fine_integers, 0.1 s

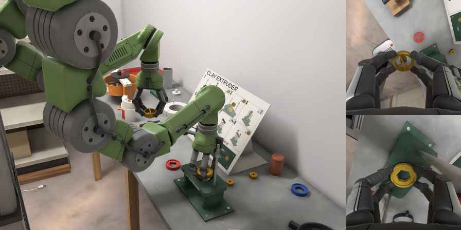R 477 -42 107, 0 0 -100, 85 53 0, 39, tips 19 -27 146, 18 28 146, -18 28 146, -18 -27 146. L 383 177 243, 0 0 -100, 83 -56 0, 27, tips 19 22 146, 18 -22 146, -18 -23 146, -18 23 146. Base. Camera -24 -760 756, 42 78 -46, 89 -46 2
47688,-4193,10735,15214,27472,4,3863,1886,-2681,14599,1842,2782,14608,-1842,2791,14600,-1842,-2720,14620,38282,17659,24296,-27726,-14750,56,2738,1859,2156,14601,1842,-2182,14601,-1842,-2305,14617,-1842,2318,14623,0,0,0

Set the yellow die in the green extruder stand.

47578,-4382,10573,15211,27471,21,2389,1853,-1362,14202,2042,884,14013,-1642,892,14002,-1642,-821,14020,38297,17650,24327,-27721,-14747,37,1276,1790,888,14193,2242,-382,14001,-1442,-402,13919,-1442,319,13923,9,6,1
